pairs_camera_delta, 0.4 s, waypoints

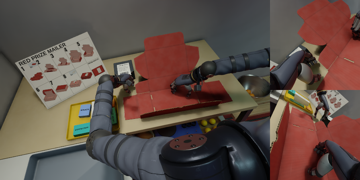R 250 18 908, 13 65 75, -88 -27 38, 59, tips 14 9 124, 21 85 125, 4 81 125, -13 84 122, -28 86 109. L -25 -13 950, 32 56 76, -28 83 -49, 36, tips 15 -21 124, 21 -72 125, 4 -73 125, -13 -73 122, -28 -75 109. Base. Camera 739, -13 -65 -75

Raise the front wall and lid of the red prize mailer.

R: position x=+7 y=+12 z=+12 rotation rx=-0.2 ry=+0.3 rz=-0.1 grip=-15 thumb thumb_x=+2 thumb_y=+4 thumb_z=+0 index index_x=+0 index_y=-1 index_z=+0 middle middle_x=+0 middle_y=+1 middle_z=+1 ring ring_x=+1 ring_y=+0 ring_z=+0 little little_x=+0 little_y=-1 little_z=+0 | L: position x=+32 y=+2 z=+16 rotation rx=+0.1 ry=-0.5 rz=+0.1 grip=-1 thumb thumb_x=+0 thumb_y=+0 thumb_z=+0 index index_x=+0 index_y=+0 index_z=+0 middle middle_x=+0 middle_y=-1 middle_z=+0 ring ring_x=+0 ring_y=-1 ring_z=+0 little little_x=+0 little_y=+0 little_z=+0 | base forward=+0 left=+0 turn_left=+0.0
